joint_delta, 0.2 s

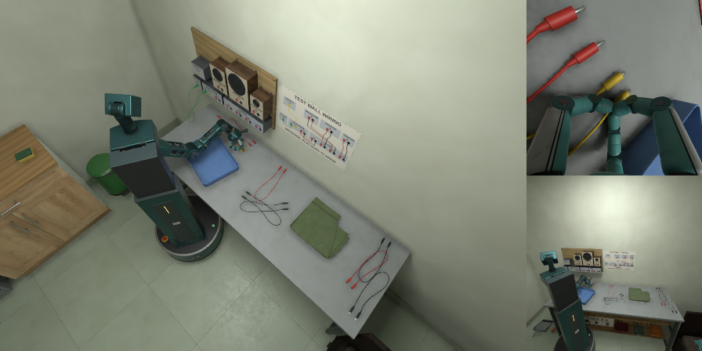R joints 66 35 74 -9 -76 143, 210 -532 9, -50 -18 -85, -70 66 27, 1, tips 0 -11 137, 5 3 134, -9 5 137. Torso joints 555. Base. Camera -979 -355 1620, 50 -14 -86, -29 -96 0

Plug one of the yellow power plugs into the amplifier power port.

R500513542501447491499t500509494i493496495m512493490 B500500500
